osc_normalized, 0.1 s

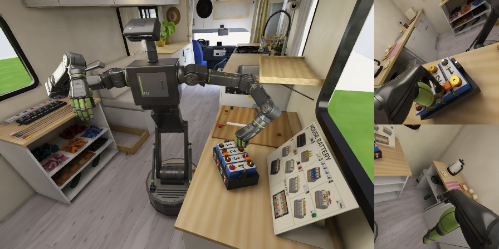R 381 -210 382, 0 -1 -100, 92 39 0, 96, tips 15 -12 123, 21 106 124, 4 106 125, -13 107 122, -28 104 102. L 341 473 137, 1 0 -100, -22 97 0, 10, tips 16 -29 125, 16 -63 126, 6 -45 70, -10 -41 62, -22 -40 56. Base. Camera 1005 281 726, -82 -10 -56, -7 100 -7

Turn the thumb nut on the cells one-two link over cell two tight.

[0.000, 0.000, 0.000, 0.000, 0.000, 0.000, -1.00, 0.000, 0.000, 0.000, 0.000, 0.000, 0.000, 0.000, 0.000, 0.000, 0.000, 0.000, 0.000, 0.000, 0.000, 0.000, 0.000, 0.000, 0.000, 0.000, 0.000, 0.000, 1.00, 0.000, 0.000, 0.000, 0.000, 0.000, 0.000, 0.000, 0.000, 0.000, 0.000, 0.000, 0.000, 0.000, 0.000, 0.000, 0.000, 0.000, 0.000]
